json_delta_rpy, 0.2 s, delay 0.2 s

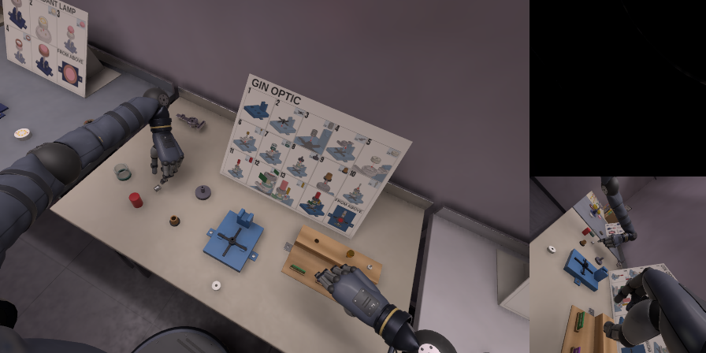R 453 -193 1032, 32 37 -87, 6 91 40, 18, tips 15 24 125, 15 71 125, 6 43 74, -10 40 66, -21 39 60. L 485 369 937, -39 10 -91, 26 97 0, 18, tips 15 -24 124, 15 -69 125, 6 -44 75, -10 -40 66, -22 -39 60. Camera 216 -89 1647, 53 22 -82, 53 -84 12

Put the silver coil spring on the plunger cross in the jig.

{"left": {"position": {"x": -1.6, "y": 0.2, "z": -4.2}}}
